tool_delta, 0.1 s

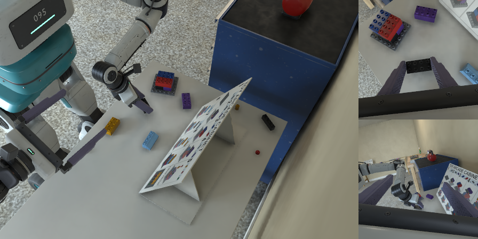R -215 697 498, 59 7 80, 73 37 -57, 128. L -91 1026 790, 43 87 23, 47 0 -88, 63. Base. Camera 1824, 3 82 57, 100 -4 0

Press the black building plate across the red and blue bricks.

R500500500 L505500493500500500490
